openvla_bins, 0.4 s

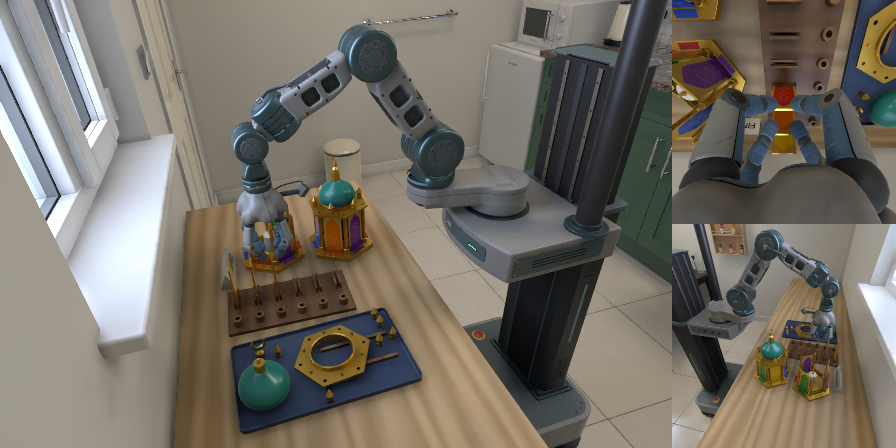R -155 56 1015, 7 84 54, -52 49 -70, 32, tips 0 -26 157, 26 0 157, 0 26 157, -25 0 158. Base. Camera 730, -7 -84 -54

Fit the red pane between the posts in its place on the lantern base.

129 138 134 128 128 128 52 128 128 128 128 128 128 128 128 128 128 128 128 128 128 128
